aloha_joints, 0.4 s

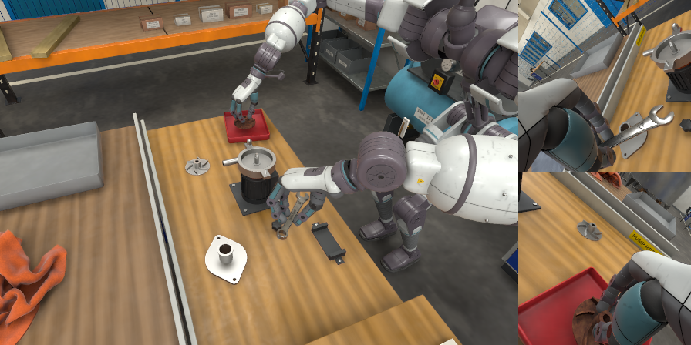R joints 133 74 -118 115 56 -42 45, 696 -375 762, 0 -1 -100, 98 20 -1, 14, tips 21 39 153, 30 74 154, 6 73 154. L joints 132 64 -98 101 91 -44 -10, 818 300 942, 20 3 -98, -70 70 -13, 10, tips 22 -43 153, 30 -73 154, 6 -74 154. Torso joints 320. Base. Camera 1071 723 1528, -27 -68 -68, -93 36 2
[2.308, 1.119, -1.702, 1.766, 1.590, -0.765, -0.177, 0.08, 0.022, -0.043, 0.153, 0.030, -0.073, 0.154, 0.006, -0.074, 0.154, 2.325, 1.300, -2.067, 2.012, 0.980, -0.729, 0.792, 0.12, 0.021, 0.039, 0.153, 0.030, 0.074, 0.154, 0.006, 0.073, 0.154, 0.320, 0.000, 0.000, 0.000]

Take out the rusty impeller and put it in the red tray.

[2.309, 1.120, -1.702, 1.767, 1.591, -0.766, -0.177, 0.00, 0.024, -0.061, 0.147, 0.029, -0.062, 0.150, 0.006, -0.069, 0.152, 2.274, 1.288, -2.065, 1.998, 0.925, -0.698, 0.830, 0.00, 0.022, 0.045, 0.152, 0.030, 0.069, 0.153, 0.006, 0.071, 0.153, 0.320, 0.000, 0.000, 0.000]
